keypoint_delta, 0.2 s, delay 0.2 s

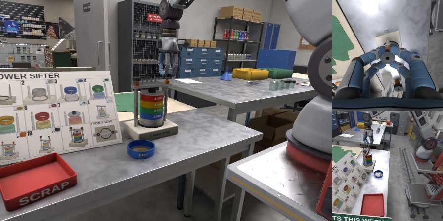R 12 119 934, 0 100 0, 36 0 -93, 9, tips 19 -12 146, 18 12 145, -18 11 145, -18 -12 145. Base. Camera 382, 2 29 96, 100 -6 0

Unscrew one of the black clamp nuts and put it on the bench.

R502482500504500492497500508t499504498i500492497m500492497r500507497 B500500500
